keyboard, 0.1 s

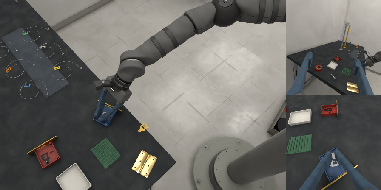R -158 776 343, -51 76 -40, -66 -4 75, 8. L 71 525 -46, -93 7 36, 36 1 93, 124. Camera 799, 0 87 49, 100 0 0

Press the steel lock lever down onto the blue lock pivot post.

-
